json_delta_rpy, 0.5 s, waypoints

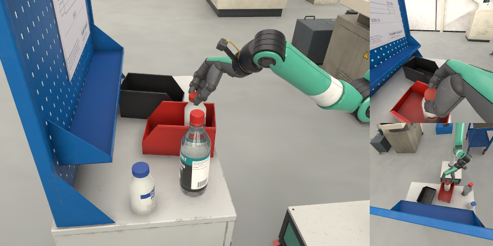R 763 -70 184, 52 -1 -85, 0 -100 1, 34, tips 21 29 153, 30 84 154, 5 83 154. Camera 905 718 631, -11 -82 -57, -99 12 2

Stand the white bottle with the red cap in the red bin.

{"arm": {"position": {"x": -1.3, "y": -0.2, "z": -26.1}, "rotation": {"roll": 0.1, "pitch": 0.0, "yaw": 0.0}, "grip": 0.27, "thumb": {"thumb_x": 0.1, "thumb_y": -1.1, "thumb_z": 0.0}, "index": {"index_x": -0.2, "index_y": 1.1, "index_z": 0.0}, "middle": {"middle_x": 0.1, "middle_y": 1.1, "middle_z": 0.0}}}
